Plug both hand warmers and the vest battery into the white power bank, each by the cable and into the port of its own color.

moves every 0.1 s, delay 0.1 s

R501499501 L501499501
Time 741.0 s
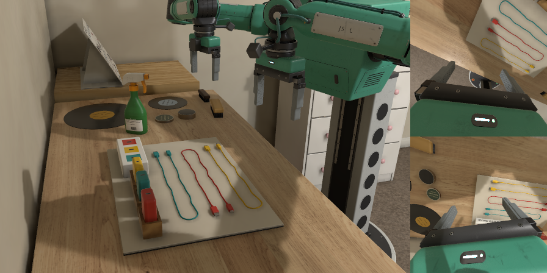C524 R500589577501600500556500417110e477546666 L541581473500600501443499582110e628540440

R501498500 L501498500
R501494500e500495499 L501494500e498495500
R501488501e500489499 L501488501e498489500
R501483501e500484499 L501483501e498484500
R501480501e500481499 L501479501e498481500
R501476500e500479498 L501475500e498478500
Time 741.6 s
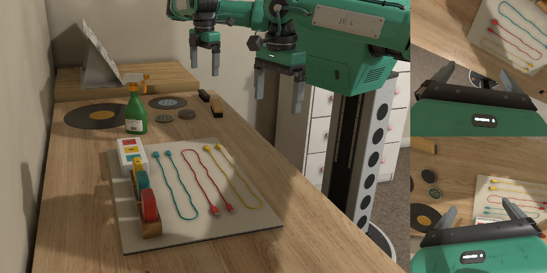C524 R500585577501600500556500417110e477542666 L541576473500600501443499582110e628535440

R501471500e500476498 L501472500e498476501
R501477501e500481499 L501478501e498481501
R501484501e500486499 L501484501e498486500
R501484501e499485499 L501483501e498485500
R501480500e499481499 L501479501e498481500
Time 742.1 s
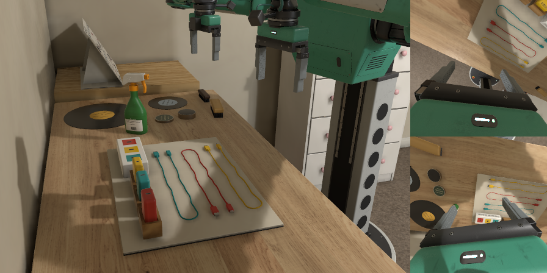C524 R501573577501600500556500417110e477531666 L541564473500600501443499582110e628524440

R501478501e500479499 L501478501e498479500
R501478501e500479499 L501478501e498479500
R501478501e500479499 L501478500e498479500
R501478500e500479499 L501478500e498479500
R501478500e500480499 L501479501e498480500
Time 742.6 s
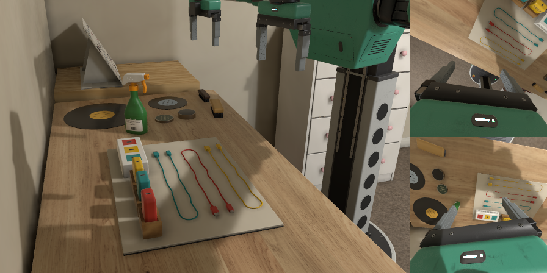C524 R500561577501600500556500417110e477519666 L541552473500600501443499582110e628513440

R501478501e500481499 L501479501e498481500
R501479501e500481499 L501479501e498480500
R501479501e500480499 L501478501e498480500
R501480501e500481499 L501480501e498480500
R501480500e500481499 L501480500e498480500
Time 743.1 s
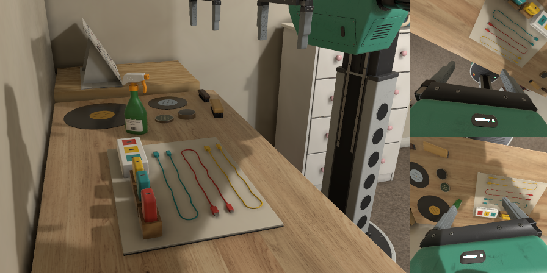C524 R500549577501600500556500417110e477507666 L541541473500600501443499582110e628501440

R501480500e500481498 L501479500e498481500
R501479501e500481499 L501479501e498481500
R501481501e500482499 L501482501e498482500
R501486501e500484499 L501486501e498483500
R501492501e499490499 L501491501e499490500
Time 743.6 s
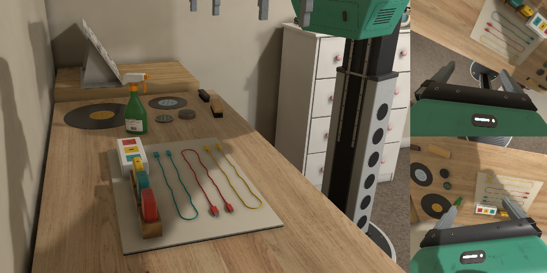C524 R500539577501600500556500417110e477497666 L541530473500600501443499582110e628490440

hold
R501499500 L501499500
hold
hold
hold
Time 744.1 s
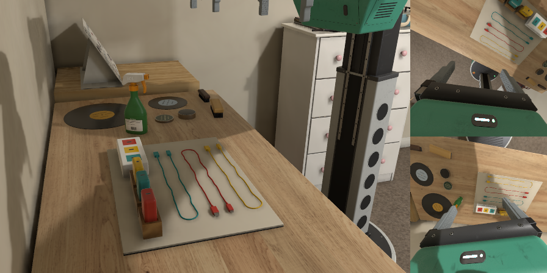C524 R500537577501600500556500417110e477494666 L541529473500600501443499582110e628488440

B501501498
B504508490
B509519477
B515531463
B521540452
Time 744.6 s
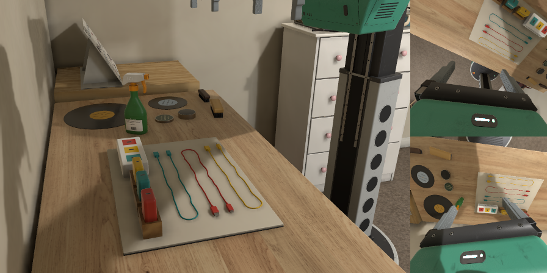C524 R500537579501600500552499415110e480494667 L536528472500600500448500585110e623487436

B525547443
B527552437
B529554433
B529553434
B527550438
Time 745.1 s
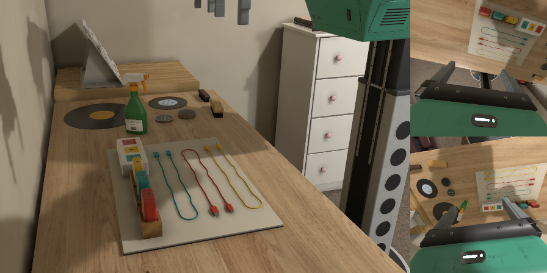C524 R500537575501600500533500406110e500494667 L513529464500600501466499594110e588488411

B523544446
B518536456
B513526468
B507514482
hold
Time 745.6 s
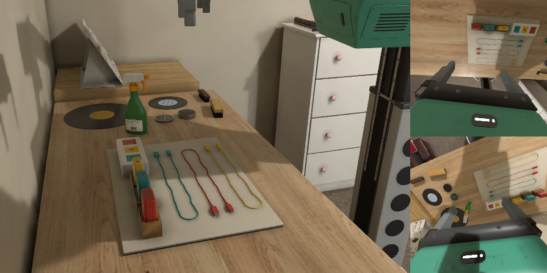C524 R500537573501600500514500401110e517494665 L490529462500600501485499599110e555487396

hold
hold
hold
hold
hold
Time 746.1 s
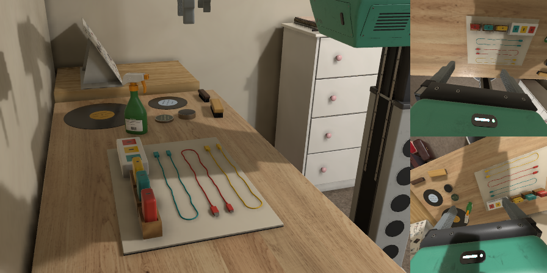C524 R500537575501600500514500401110e518494665 L490528463500600500486500599110e554487395

hold
hold
hold
hold
R498504497500500500460
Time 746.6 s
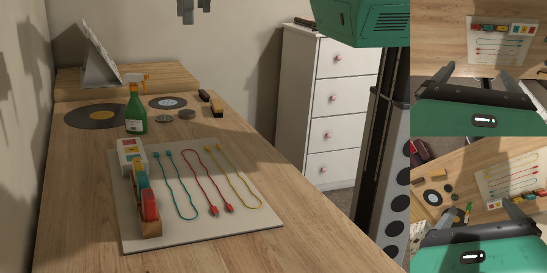C524 R500537575501600500514500401110e518494664 L490528463500600501485499599110e554487395

R494511493501501500460
R490522488503506501460
R487533484506513502460
R485543482508518504471
R483550480509522506500
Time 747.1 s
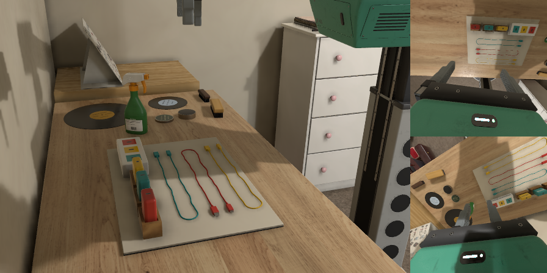C524 R494549569500600507500507400032e512497658 L490528463500600501485499599110e554487395

R483553480510524507500
R484553481510524508500e479521459
R485554482510524510500e482523458
R485554483510523511500e485526457
R486554484509523512500e488527455
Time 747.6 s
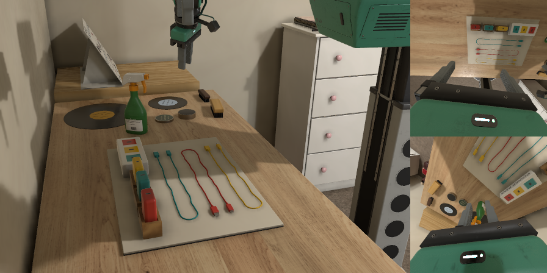C524 R485579558493596528455522413031e501509636 L490528463500600501485499599110e554487395

R486554484509523513500e492532454
R486554484508523514500e496535454
R487555485508523515500
R487555486508522516500
R488554488507520516500
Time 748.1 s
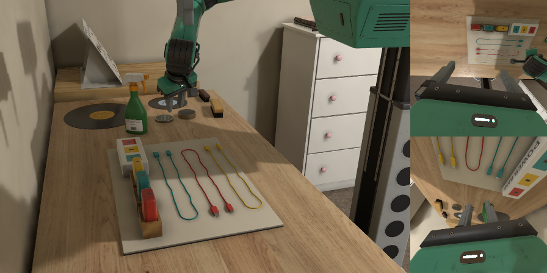C524 R477610549487586549418518445031e497526611 L490529463500600501485499599110e554487395

R490547491506517515500
R493539494505514513500
R495529497503510510500
R497521499502506507500
R499513501
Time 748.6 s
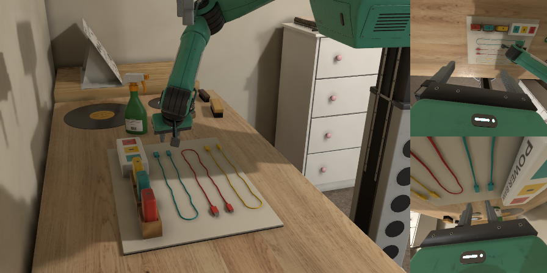C524 R473632545483577561404502471031e503543590 L490529462500600501485499599110e554487395

R500508502
hold
hold
hold
hold
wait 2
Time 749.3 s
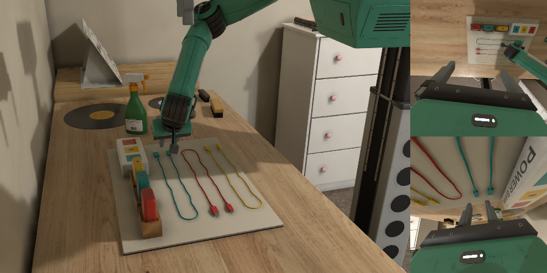C524 R472635545482577562404501472031e504545588 L490529462500600501485499599110e554487395

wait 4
R501498502
hold
R501499501
hold
R501500501
R501502503
R501506505
